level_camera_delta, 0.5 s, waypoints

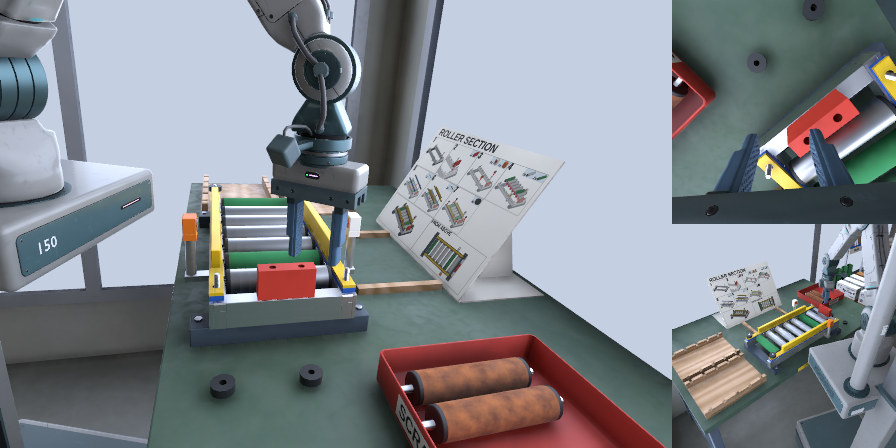R -9 223 499, 0 100 1, -93 0 36, 46. Base. Camera 367, 3 34 94, 100 -9 0

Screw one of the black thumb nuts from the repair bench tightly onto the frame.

R510595427499427499500 B500500500
